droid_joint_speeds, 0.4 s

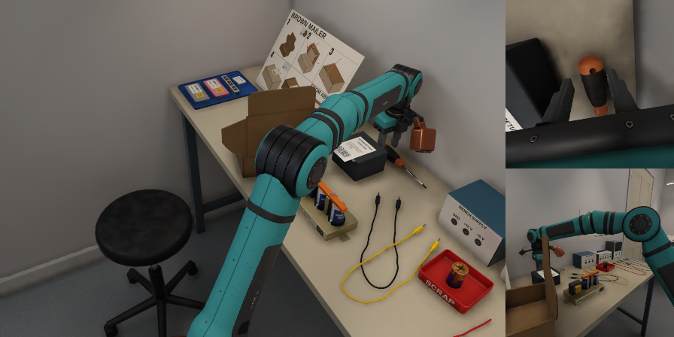R joints -47 29 72 0 78 114, 665 643 841, 0 0 -100, 92 39 0, 45. Base. Camera 160 -434 1703, 6 76 -65, 100 -8 0

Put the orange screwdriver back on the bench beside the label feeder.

[0.00, -0.03, -0.16, 0.00, 0.20, 0.00, 0.60, 0.000, 0.000, 0.000]
